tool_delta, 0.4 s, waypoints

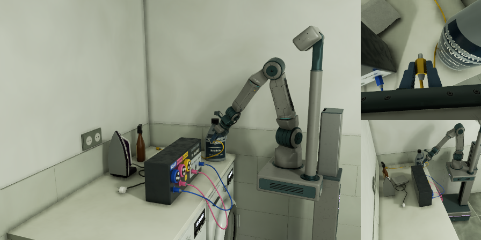R 189 526 1915, -47 79 39, 64 1 76, 20. Base. Camera 698, 0 20 98, 100 2 0

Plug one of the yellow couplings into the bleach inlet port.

R409377511512502485480 B500500500
